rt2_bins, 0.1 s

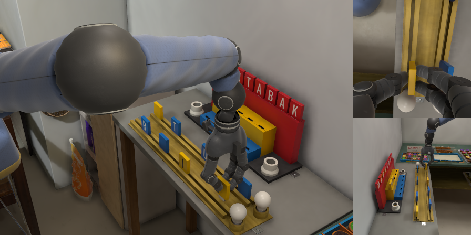R 456 -682 93, 1 -1 -100, 97 -25 1, 7, tips 0 -16 177, 15 14 178, -15 14 178. Camera -242 -1166 841, 61 57 -54, 68 -73 0

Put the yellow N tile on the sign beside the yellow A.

0 140 135 138 126 125 165 255 128 128 128 128 128 128 128 128 128
